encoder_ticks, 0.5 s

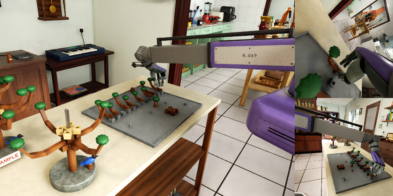R joints -7 78 300 -40 -89 77, 794 -26 60, -32 -11 -94, 32 -95 0, 20, tips 15 30 122, 24 65 123, 6 65 123, -9 31 78, -18 32 70. Torso joints 706. Base. Camera -132 765 531, 72 -55 -42, -59 -81 5
1966,2936,300,1594,1036,2921,20,15,30,122,24,65,123,6,65,123,-9,31,78,-18,32,70,706,0,0,2048

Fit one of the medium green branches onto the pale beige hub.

1966,2925,303,1594,1043,2929,20,15,30,123,23,65,123,6,65,123,-9,31,78,-18,32,71,706,0,0,2048
